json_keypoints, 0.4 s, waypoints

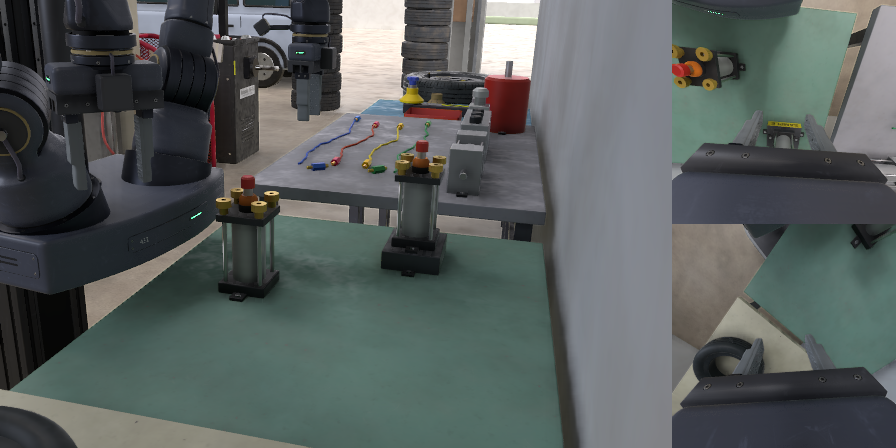R 311 -289 275, 0 0 -100, 57 82 0, 60. L 306 240 268, 0 -1 -100, -15 99 -1, 60. Base. Camera 814 -864 473, -36 88 -33, 92 38 3
{"right": {"points": [311.1, -289.8, 395.4, 287.7, -322.1, 275.4, 333.3, -256.9, 275.4]}, "left": {"points": [305.9, 241.7, 387.9, 300.5, 280.1, 267.5, 312.2, 200.8, 268.3]}, "base": [0.0, 0.0, 0.000]}

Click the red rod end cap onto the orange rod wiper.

{"right": {"points": [311.0, -289.5, 395.4, 287.6, -321.9, 275.5, 333.2, -256.6, 275.4]}, "left": {"points": [312.0, 313.7, 394.4, 306.4, 353.4, 274.4, 318.1, 274.0, 274.4]}, "base": [-0.2, 0.0, 0.000]}
